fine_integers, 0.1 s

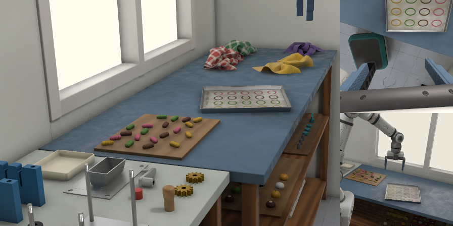R 268 -387 296, 0 0 -100, 0 -100 0, 110. Base. Camera 671 1238 490, 1 -96 -29, -100 0 -5
26776,-38744,29623,31414,2,-13,11000,0,0,0

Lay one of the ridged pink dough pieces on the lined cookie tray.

26685,-38745,29643,31415,1,-1,11000,3398,0,0
